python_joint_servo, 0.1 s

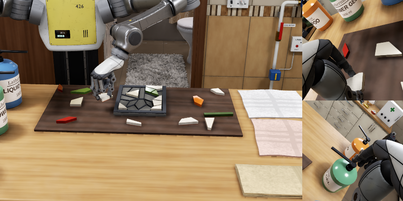R joints 90 69 -45 94 -100 96 -137, 614 -239 321, 0 0 -100, 100 0 0, 104, tips 9 -10 133, 25 112 135, 7 113 135, -11 113 131. L joints 94 62 -93 110 97 -36 5, 656 118 67, 0 0 -100, -49 87 0, 17, tips 15 -26 134, 16 -72 135, 7 -47 72, -11 -44 64. Torso joints 617. Base. Camera 2103 88 733, -89 13 -43, 13 99 1
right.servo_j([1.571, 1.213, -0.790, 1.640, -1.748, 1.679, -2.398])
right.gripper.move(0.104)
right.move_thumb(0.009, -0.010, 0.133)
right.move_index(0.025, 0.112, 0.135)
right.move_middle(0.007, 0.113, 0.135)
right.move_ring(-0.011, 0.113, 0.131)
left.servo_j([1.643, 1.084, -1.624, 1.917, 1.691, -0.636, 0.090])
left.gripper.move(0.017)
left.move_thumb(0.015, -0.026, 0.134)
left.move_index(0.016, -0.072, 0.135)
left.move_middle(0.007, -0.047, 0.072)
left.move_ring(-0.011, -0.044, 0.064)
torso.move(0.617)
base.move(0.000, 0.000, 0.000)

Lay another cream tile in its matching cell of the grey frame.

right.servo_j([1.570, 1.212, -0.790, 1.640, -1.749, 1.678, -2.398])
left.servo_j([1.675, 1.119, -1.701, 2.015, 1.284, -0.664, 0.727])
left.gripper.move(0.002)
left.move_thumb(0.015, -0.037, 0.132)
left.move_index(0.018, -0.061, 0.133)
left.move_middle(0.007, -0.047, 0.069)
left.move_ring(-0.011, -0.045, 0.061)
